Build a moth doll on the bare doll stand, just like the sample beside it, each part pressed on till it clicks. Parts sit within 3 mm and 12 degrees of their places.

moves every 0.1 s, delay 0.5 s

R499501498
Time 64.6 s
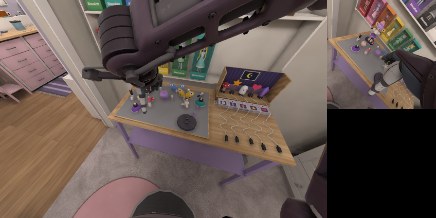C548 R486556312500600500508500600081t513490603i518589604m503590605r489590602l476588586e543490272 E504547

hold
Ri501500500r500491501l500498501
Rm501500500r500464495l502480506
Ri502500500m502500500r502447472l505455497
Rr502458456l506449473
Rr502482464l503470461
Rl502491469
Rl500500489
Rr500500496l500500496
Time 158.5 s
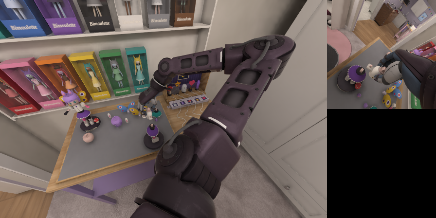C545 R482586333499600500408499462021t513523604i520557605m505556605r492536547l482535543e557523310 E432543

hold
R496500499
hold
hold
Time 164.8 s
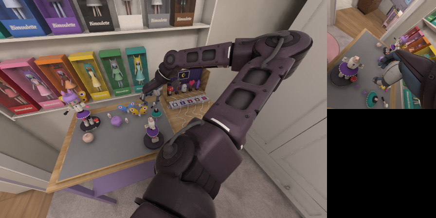C545 R484583348498600500400498495033t513516605i520562605m506562605r492534555l483533550e557521309 E432543

R498528540501522499500
R498528538501521499500
R498528538501521499500
R498529537501521499500
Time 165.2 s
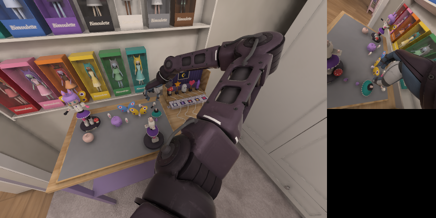C545 R484592365499600499403499523033t513516605i520562605m506562605r492534555l483533550e550523316 E432543

R498530536501522499500
R498531535502522499500
R499531530502518499500
R499531521502512500500
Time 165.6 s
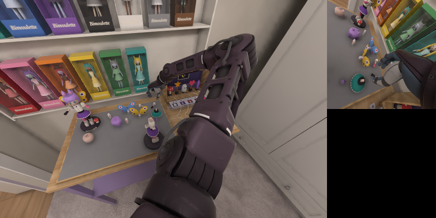C545 R484603381499600499413500550033t513516605i520562605m506562605r492534555l483533550e541526324 E432543

R499523510501506500500
R499512502
hold
R497499496502501499500
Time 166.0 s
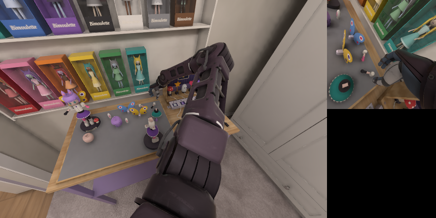C545 R483614397500600499430500572033t513516605i520562605m506562605r492534555l483533550e532535331 E432543

R497498496
hold
hold
hold
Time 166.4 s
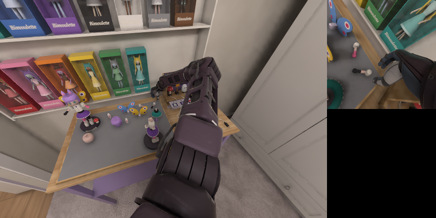C545 R484622402499600499436500576033t513516605i520562605m506562605r492534555l483533550e532543332 E432543

hold
hold
hold
hold
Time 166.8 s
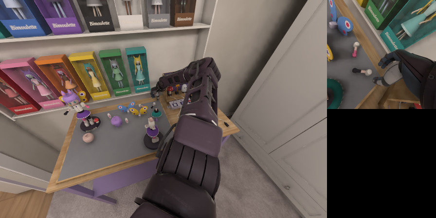C545 R483622402500600500435500576033t513516605i520562605m506562605r492534555l483533550e531543332 E432543

hold
R499498496
hold
R498498497
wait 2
R494503494500503500500
R490507491500504501500
R489511490500504501500
R491511491499504501500t500504500i500496501m500496500
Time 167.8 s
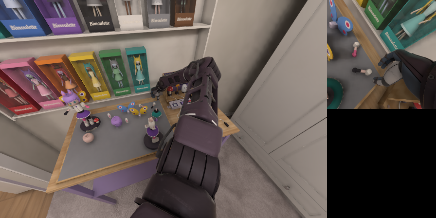C545 R484622402500600500435500576033t513516605i520562605m506562605r492534555l483533550e531542332 E432543

R493512493499505501500t500506499i500499500m500497499
R495513494t500503500i500497500m500497500
R496512494t500505499i500498499m500498499
R496508494t500499500i501500500m499500500
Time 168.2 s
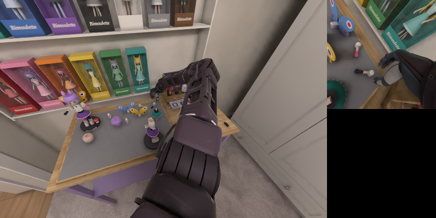C545 R482625400500600500436500577033t513516605i520562605m506562605r492534555l483533550e531544333 E432543

R496504494t500499500i500499500
hold
hold
Rt500505500i500495500m501495500
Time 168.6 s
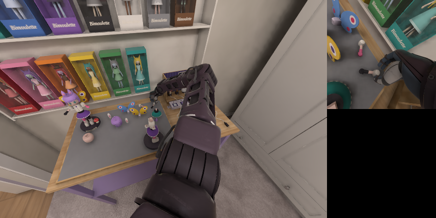C545 R481631400500600499436500577025t513521604i520559605m506558605r492534555l483533550e531549333 E432543

Rt500501500i500499500m501500500
R496498494499505502500t500506499i500498499m500497499r500500499l500500499
Rt500503500i500496500m500495500r500499500l500499500
Ri500497500m500496500
Rt500502501i500497501m500496501l500500501
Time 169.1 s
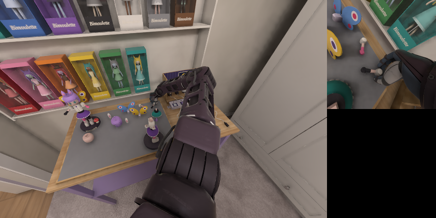C545 R481632400500600500436500577025t513521604i520558605m505559605r492534555l483533550e531551334 E432543

Rt500498500i500496500m500501500
Rt500501500i500499500m500499500
Rt500507498i499498499m500497499r500501499l500500499
Rt501511497i499498499m500495498r500500497l500500498
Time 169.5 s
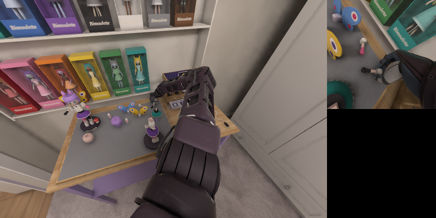C545 R481632400500600499436500577016t513526604i520554605m505554605r492534555l482533549e531550333 E432543

Rt501508498m500497499
Rt501508498i500497499m500496498r500500498l501500498
Rr500500498l501500498
Rt500508498i499496499m500495498r500500498
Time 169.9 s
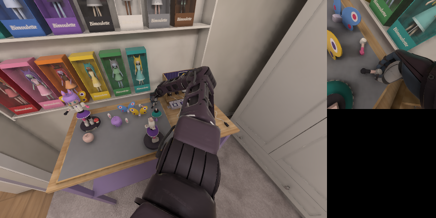C545 R481632400500600499436500577014t513525604i520552605m505553605r492534555l482533550e531550334 E432543

Ri499496499r500500498l500500498
hold
R497491494r500500498l500500498
R497478493500504501500
R497464489501496500500
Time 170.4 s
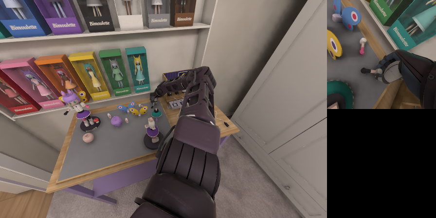C545 R481632400500600499436500577013t513527604i520552605m506553605r492533551l483533547e531550334 E432543

R498455480501484499500t501509498r499501499l500501499
R498454471500476500500
R498457464500472500500t501510497l500501499
R497461459500469500500t501512496i499495498m499494498r500501499l500501499
R498464455500468500500t501513496
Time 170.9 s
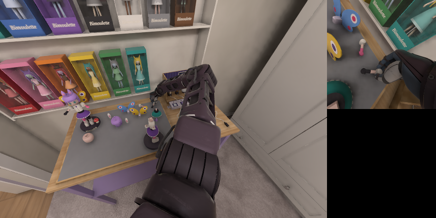C545 R481627399500600500436500576013t513526604i520551605m506552605r492533549l482533545e531543333 E432543

R498467453500468500500r500501499
R498470452500469499500r500501499
R498472451499469499500
R498474450499468499500e509507497
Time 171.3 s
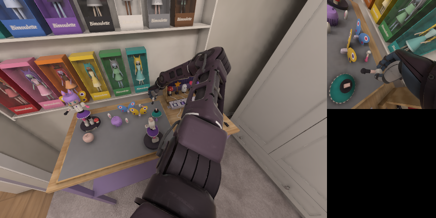C545 R481610388500600501414500552012t513527604i520551605m506552605r491534548l482534544e539531327 E432543

R498475450499468499500
R498475449499468499500
R498476449499469500500
R498478448499468500500
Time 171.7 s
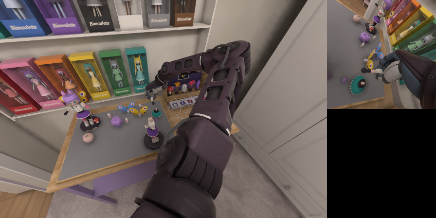C545 R481597371500600501401500511012t513527604i520551605m505552605r492535547l482535543e547527320 E432543

R498480447499469499500
R497483447499469499500e499507504
R497491453499475499500
R497502464499484500500
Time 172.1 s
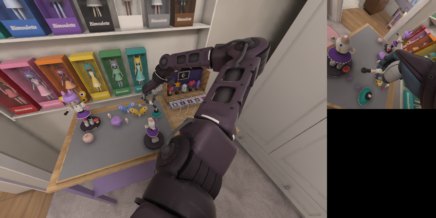C545 R481588351501600501405501469012t513528604i520551605m505552605r492536547l482535543e552525316 E432543

R497508477
Rt500510497i500496499
Rt499508497i500497499m500496498r500501500
hold
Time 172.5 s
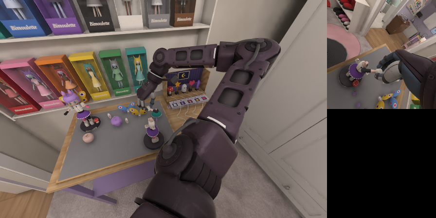C545 R481580331501600501426502433012t513528604i520551605m505552605r492536547l482535543e553525315 E432543

hold
Rt501508498
hold
hold
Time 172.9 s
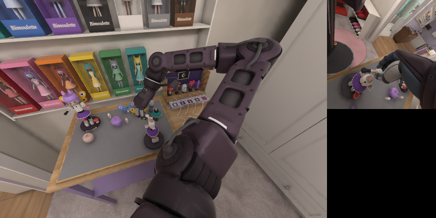C545 R481582324501600501432501427012t513527604i520551605m505552605r492536547l482535543e553525315 E432543

R496500498t501509497m500495498
Rt501510497i499496499
hold
hold
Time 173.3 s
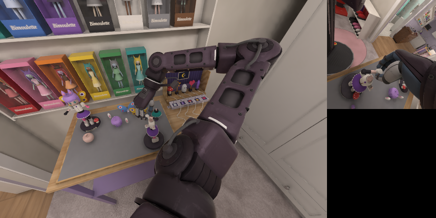C545 R481582324501600501432501427012t512527604i520551605m505553605r492536547l482535543e553525315 E432543

Rt501510497m500494499
hold
Rm500494498
Ri499495499
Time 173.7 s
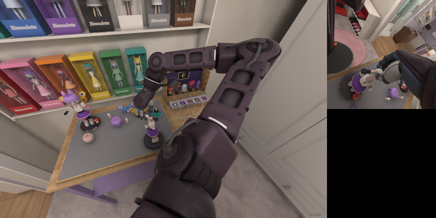C545 R481582324501600500432501427012t512527604i520551605m505553605r492536547l482535543e553526315 E432543

hold
hold
Rt501512496i499495498
hold
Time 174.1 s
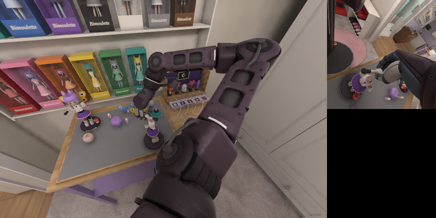C545 R481582324501600500432501427012t512527604i520551605m505552606r492536547l482535543e553526315 E432543

hold
R503506496500499500500
R508512493
R510515491500499499500
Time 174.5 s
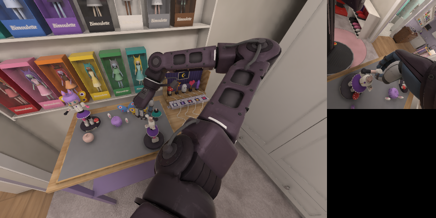C545 R481582324501600500432501427012t512527604i520551605m505552605r492536547l482535543e553526315 E432543

R508515492500499499500
R506515494
R503515495500499500500
R501511496
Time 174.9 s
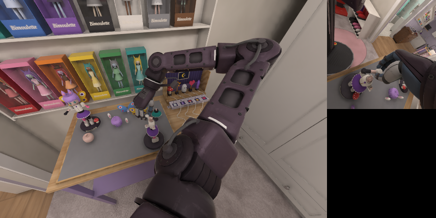C545 R482583323501600500433501426012t512527604i520551605m505552605r492536547l482535543e555525314 E432543

R499507498
hold
hold
hold
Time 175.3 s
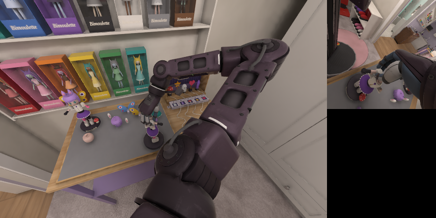C545 R486589321501600500433501425012t512527604i520551605m505552605r492536547l482535543e556526312 E432543

R496501498499500500500
hold
R496503498
R497505498
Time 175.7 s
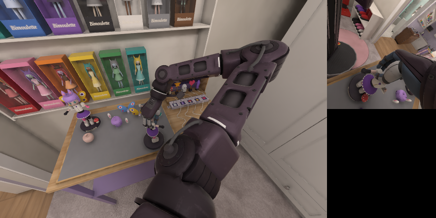C545 R487591321501600500434501425012t512527604i520551605m505552605r492536547l482535543e556526312 E432543

R497505498
Rm500493497
Rt501508498i500497499m500495498
R497501498
hold
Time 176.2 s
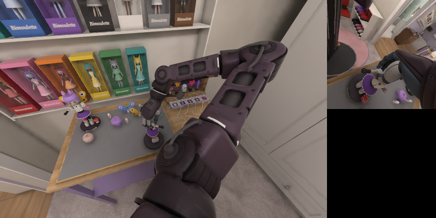C545 R487592320501600499434500425012t512527604i520551605m505552605r492536547l482535543e556527313 E432543

R497502498t501512496i499496499m500494497
R497504498t501513496
R497506498t501514496i499495499m500493498
R497507499t501514495m499493497
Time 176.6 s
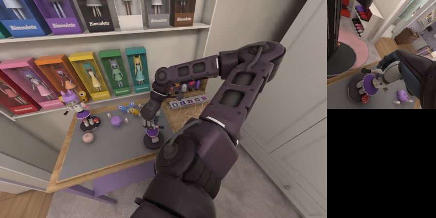C545 R487593320501600499434500425012t513527604i520551605m505552605r492536547l482535543e556527313 E432543

R497507499t502516495i499494498m499492497
Rt502518493i498493497m500491496
Rt502519493
hold
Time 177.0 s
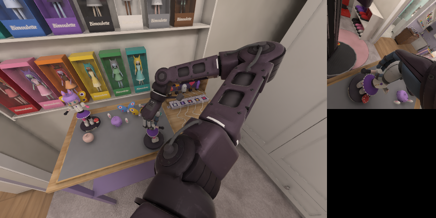C545 R487594320501600499434500425012t513527604i520551605m505552605r492536547l482535543e556527313 E432543

hold
R496503499
R496501499
R496501499
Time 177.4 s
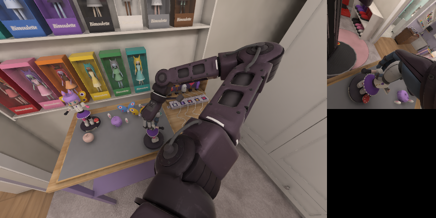C545 R487594321501600499434500425011t513527604i520550604m506552605r492536547l482535543e555527314 E432543

R496500499t501514496i499495499m499493498
Rt500505499i500498500m500498500
R497500498t500499500i500501500m500501500
R497500498t500497500i500503500m501503500
Rt500496499i500505499m500505499
Rt500497500
Ri500502500
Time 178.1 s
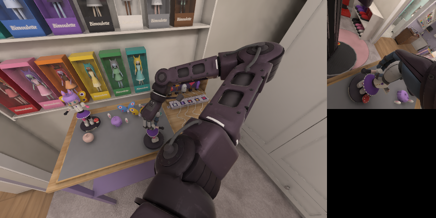C545 R487594320501600499434500425013t513526604i520551605m505552605r492536547l482535543e555527314 E432543

Rt500498500i500502500r500498502l500500502
R497493499t500494500i500506501m500505501r500499503l500499503
R496478500r500498506l500498505
R493470510500507499500e500497499
R487472526500519500500r500500502l500500502e497496501
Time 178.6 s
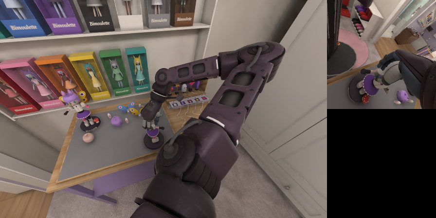C545 R487594320501600499434500425022t513522604i520556604m506557604r492536547l482535543e556527313 E432543

R482485540500530500500r500500502l501500501
R480500547500535500500l501500501
R479512549501537500500
R480519548501537500500r500500501l500500501
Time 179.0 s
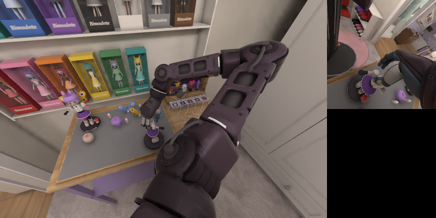C545 R486587322501600499432500427032t513517604i520562605m506562605r492534553l482533548e556525312 E432543

R480523547501538500500r500500501l500500501
R481525546501537499500e475507522
R481526546502538499500e470505523
R481527546502538499500e465506524
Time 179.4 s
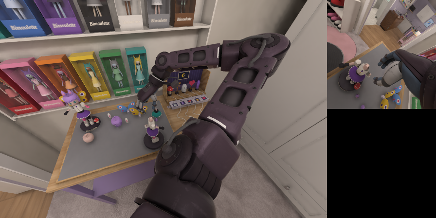C545 R480584339500600498407500462033t513516604i520562605m506562605r492534554l482533549e553522313 E432543

R481528545502538500500e458507525
R483528545502538500500e451509525
R483528543502537500500e445512524
R484528540502535500500e442519522
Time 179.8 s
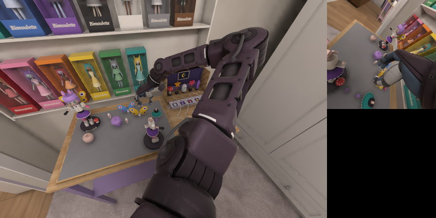C545 R472593358501600498401501512033t513516604i520562605m506562605r492534555l482533550e543519319 E432543

R484530537501535500500e437527520
R483532535501535500500
R483534531501531500500
R486533521501520500500
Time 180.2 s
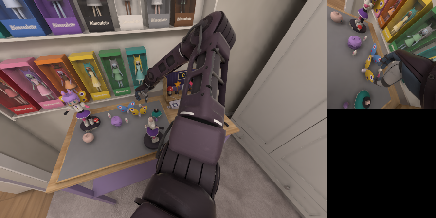C545 R466604376500600498419501558033t513516604i520562605m506562605r492534555l482533550e519514325 E432543

R492527510500509500500
R497516501500503500500
hold
hold
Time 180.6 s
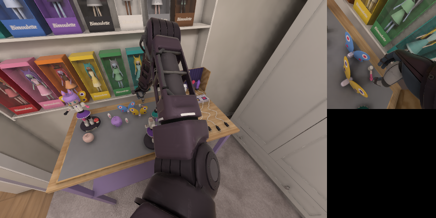C545 R460616392500600499453502589033t513516604i520562605m506562605r492534555l482533550e488520327 E432543

hold
hold
hold
hold
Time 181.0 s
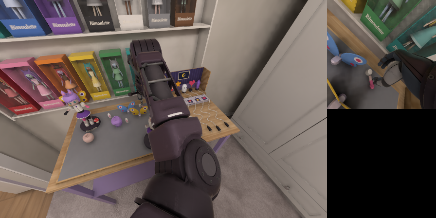C545 R458623397500600499462501593033t513516604i520562605m506562605r492534555l482533550e482527329 E432543

hold
hold
R498502491
R499502491
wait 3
R492506491500499500500
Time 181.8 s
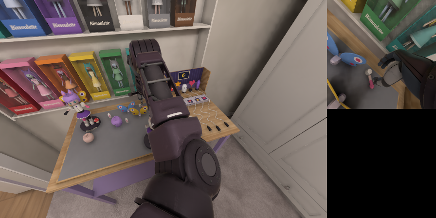C545 R459623397500600499462501593033t513516604i520562605m506562605r492534555l482533550e482527329 E432543

R488509489
R486512488
R488513489500498500500t500504500i500497500m500496500
R493515490m500497500
R496517491m500497500
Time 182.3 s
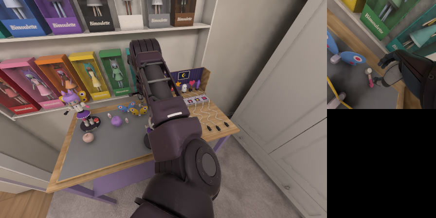C545 R459623397500600499462501593033t513516604i520562605m506562605r492534555l482533550e482527329 E432543

R497516491t500503499i499498499m500498499
R497512491t500499500i500499500m500499500
R497507491t500504500i500497500m500498500
Rt500508499i500495500m500496499r500500498l500500498
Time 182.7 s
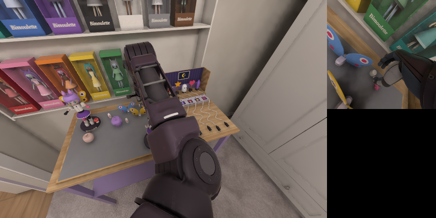C545 R456627396500600500461500592030t513518604i520560605m506560605r492534555l482533550e478531328 E432543

Rt500499500i500501500m500501500r499500500l500500501
Rt500502500i500496500m500496500r500500501l500500501
Rt500501501i500496500l500500501
hold
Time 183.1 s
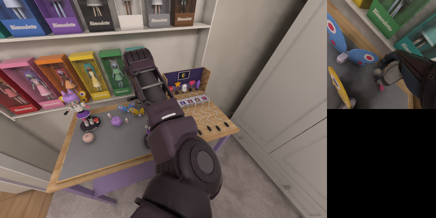C545 R455631396500600500461500592025t513520604i520558605m506558605r492534555l482533550e476534329 E432543

Rt500503500i500495500m500495500
Rt500501500i500499500m499500500
Rt500505498i499498499m500499499r500500499l500500499
Rt501510497i499497498m500498498r500500497l501500498
